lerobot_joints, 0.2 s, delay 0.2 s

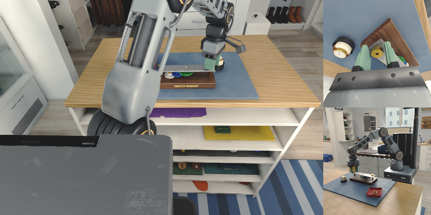R joints 31 29 92 0 59 -91, 480 -255 90, 0 1 -100, -87 50 0, 34. Torso joints 457. Base. Camera -208 -115 503, 73 7 -68, 5 -100 -5
{"j1.pos": 31.4, "j2.pos": 29.5, "j3.pos": 91.7, "j4.pos": 0.3, "j5.pos": 59.0, "j6.pos": -91.4, "grip.pos": 37, "t1.pos": 456.5, "forward.pos": 0.0, "left.pos": 0.0, "turn_left.pos": 0.0}

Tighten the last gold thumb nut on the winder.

{"j1.pos": 31.3, "j2.pos": 29.5, "j3.pos": 91.7, "j4.pos": 0.2, "j5.pos": 59.2, "j6.pos": -116.0, "grip.pos": 15, "t1.pos": 456.5, "forward.pos": 0.0, "left.pos": 0.0, "turn_left.pos": 0.0}
